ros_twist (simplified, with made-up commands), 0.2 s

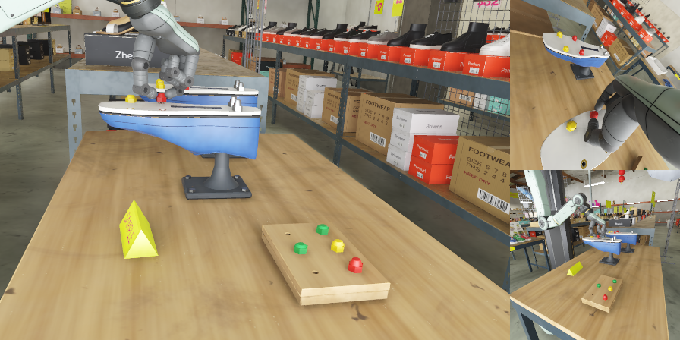R 147 418 163, 2 -7 -100, -27 96 -7, 11, tips 23 34 129, 23 76 131, 8 54 76, -14 52 68. Base. Camera 932 65 297, -77 56 -29, 57 82 6

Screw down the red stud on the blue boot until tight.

twist: {linear: {x: -0.001, y: 0.004, z: 0.005}, angular: {x: -0.19, y: -0.11, z: 1.54}}
gripper: {position: 0.010}
thumb: {thumb_x: 0.000, thumb_y: 0.005, thumb_z: 0.000}
index: {index_x: 0.000, index_y: 0.000, index_z: 0.000}
middle: {middle_x: 0.000, middle_y: -0.001, middle_z: 0.032}
ring: {ring_x: 0.000, ring_y: -0.007, ring_z: 0.027}
cmd_vel: {linear: {x: 0.000, y: 0.000}, angular: {z: 0.00}}
